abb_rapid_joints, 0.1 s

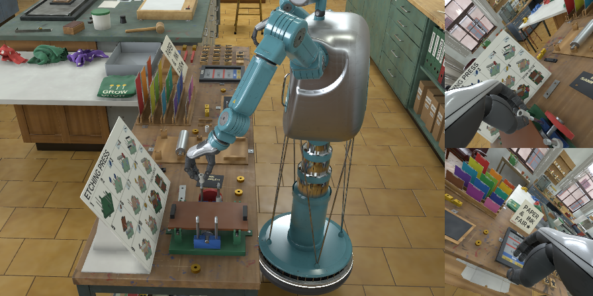R joints -11 55 44 136 65 -94 18, 345 -420 210, 0 0 -100, 100 0 0, 27, tips 14 26 124, 21 68 125, 4 68 125. L joints -4 132 -60 103 55 23 65, 299 617 151, -4 1 -100, -99 -12 4, 8, tips 15 -35 124, 24 -58 125, 6 -59 125. Torso joints 351. Base. Camera -79 1668 949, 24 -81 -53, -96 -29 0
T_ROB_R: MoveAbsJ [-11.4,54.6,43.7,136.2,65.3,-94.3,18.4], vmax, fine, tool0;
T_ROB_R: g_MoveTo 27.2;
T_ROB_R: Set_thumb [14.5,25.6,124.0];
T_ROB_R: Set_index [21.0,67.6,125.1];
T_ROB_R: Set_middle [3.8,67.9,125.3];
T_ROB_L: MoveAbsJ [-4.4,132.3,-60.1,102.9,55.0,22.6,64.9], vmax, fine, tool0;
T_ROB_L: g_MoveTo 8.2;
T_ROB_L: Set_thumb [14.8,-35.2,123.9];
T_ROB_L: Set_index [23.8,-58.2,125.2];
T_ROB_L: Set_middle [6.3,-58.7,124.9];
Set_torso [350.5];
Set_base [0.0,0.0,0.0];

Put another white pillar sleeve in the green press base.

T_ROB_R: MoveAbsJ [-11.3,54.7,43.6,136.2,65.2,-94.3,18.5], vmax, fine, tool0;
T_ROB_R: g_MoveTo 27.4;
T_ROB_R: Set_thumb [14.6,25.5,124.0];
T_ROB_R: Set_index [21.0,67.2,125.0];
T_ROB_R: Set_middle [3.8,68.1,125.4];
T_ROB_L: MoveAbsJ [-1.2,130.3,-61.1,103.4,55.7,20.6,61.8], vmax, fine, tool0;
T_ROB_L: g_MoveTo 0.0;
T_ROB_L: Set_thumb [16.0,-43.1,121.8];
T_ROB_L: Set_index [22.7,-53.7,123.8];
T_ROB_L: Set_middle [6.1,-53.7,123.0];
Set_base [0.0,0.1,0.0];
